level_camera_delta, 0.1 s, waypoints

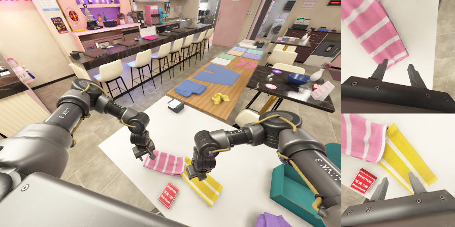R 132 662 194, 0 100 0, 96 0 29, 55. L -145 669 302, 0 100 0, -87 0 -50, 54. Base. Head 15 45. Camera 753, 0 71 71, 100 0 0

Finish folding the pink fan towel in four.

R519500489499521500500 L500499501500515500500 B500500500 E501500
